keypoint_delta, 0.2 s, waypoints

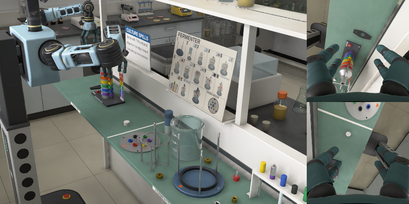R -188 613 1739, 0 100 0, -64 0 -76, 79, tips 18 -48 131, 19 48 131, -19 47 131, -19 -47 131. L -392 616 2315, 0 100 0, 62 0 78, 78, tips 18 47 131, 19 -47 131, -19 -47 131, -19 47 131. Base. Camera 925, 0 41 91, 100 0 0

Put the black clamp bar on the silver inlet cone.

R502501498502499503496499496i500500500r500500500 L502499497496500498502500505t500500500i500500500 B500501500
